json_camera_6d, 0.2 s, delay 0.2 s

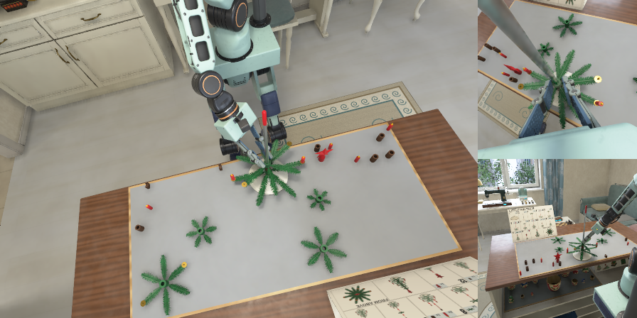R 73 -5 770, 54 65 53, -63 73 -26, 26. Camera 849, -13 -43 -90
{"arm": {"position": [0.073, -0.005, 0.770], "rotation": [0.557, 0.195, -0.808, -0.629, 0.733, -0.257], "gripper": 0.026}}

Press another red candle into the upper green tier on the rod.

{"arm": {"position": [-0.015, -0.011, 0.768], "rotation": [0.495, 0.258, -0.829, -0.707, 0.674, -0.213], "gripper": 0.026}}
